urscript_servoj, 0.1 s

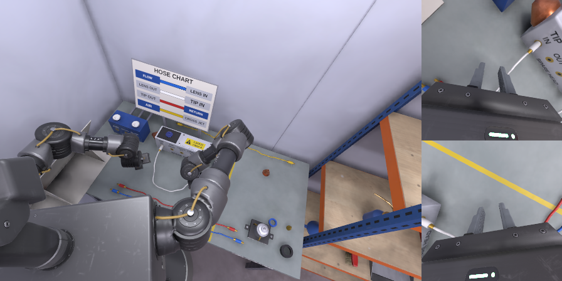R joints 78 37 -136 130 -79 -46 92, 299 -394 55, 11 -36 -93, -98 -19 -4, 33. L joints 77 -10 -109 85 -74 -36 12, 491 -56 88, 41 -1 -91, 9 -99 6, 30. Torso joints 888. Base. Camera -24 -244 1063, 52 -17 -84, -17 -98 9
servoj([1.3567, 0.6511, -2.3784, 2.2744, -1.3780, -0.8026, 1.6029]) # right
rq_move(179) # right
servoj([1.3365, -0.1746, -1.8967, 1.4815, -1.2955, -0.6275, 0.2093]) # left
rq_move(185) # left
set_torso([0.888])
set_base([0.000, 0.000, 0.0000])

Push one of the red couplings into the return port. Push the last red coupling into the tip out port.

servoj([1.3531, 0.6331, -2.4559, 2.2956, -1.3319, -0.7734, 1.7993]) # right
servoj([1.3540, -0.2099, -1.9595, 1.5241, -1.3657, -0.5922, 0.4663]) # left
set_base([0.000, 0.000, -0.0002])
